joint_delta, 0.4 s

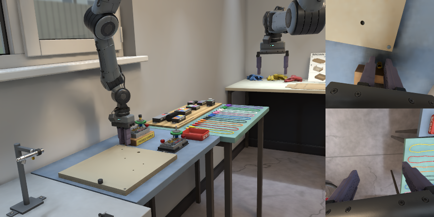R joints 16 -5 -17 81 -1 -98 19, 508 -96 1100, 0 0 -100, 0 100 0, 94. L joints 0 35 -20 43 -37 -24 33, 251 496 824, 0 -1 -100, 13 99 -1, 22. Torso joints 763. Base. Camera -828 -188 1239, 89 40 -21, 40 -91 -6

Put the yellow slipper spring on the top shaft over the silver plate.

L518489492463511512482500 B500500500
